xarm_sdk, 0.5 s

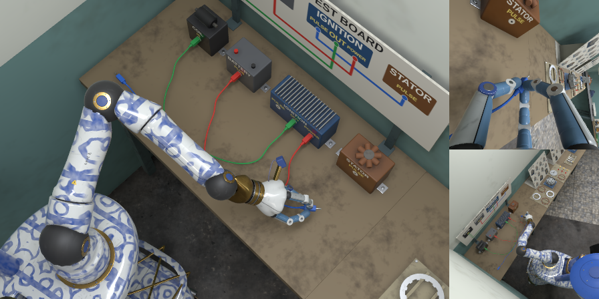R 454 -427 107, 39 -73 -57, -62 -66 42, 7, tips 0 -14 146, 5 3 143, -13 8 146. Camera 6 -545 1550, 30 24 -92, 53 -85 -5
arm.set_servo_cartesian([453.9, -427.2, 106.7, 143.6, -45.4, -15.6])
arm.set_gripper_position(44)
arm.move_thumb(0.0, -14.2, 146.2)
arm.move_index(5.0, 2.9, 142.9)
arm.move_middle(-12.9, 8.0, 146.0)

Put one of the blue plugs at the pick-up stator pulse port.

arm.set_servo_cartesian([504.1, -452.9, 96.0, 143.0, -46.7, 7.5])
arm.set_gripper_position(0)
arm.move_thumb(0.0, -11.4, 145.2)
arm.move_index(6.5, 3.9, 143.9)
arm.move_middle(-11.0, 4.0, 145.0)
